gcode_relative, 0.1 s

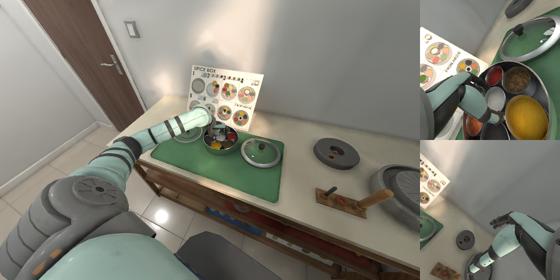R 522 -138 537, 0 0 -100, 100 0 0, 81, tips 13 -10 103, 18 89 104, 3 90 105. L 558 287 50, -1 -1 -100, -93 37 0, 36, tips 13 -6 105, 13 -72 105, 6 -37 54. Base. Head 32 42. Camera 119 45 569, 56 39 -73, 52 -85 -6

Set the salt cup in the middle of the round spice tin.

T2 G91 G1 X0.2 Y0.0 Z4.6 A0.0 B0.0 C0.0 S38.5
T2 M100 (thumb) 0.0 1.0 0.0
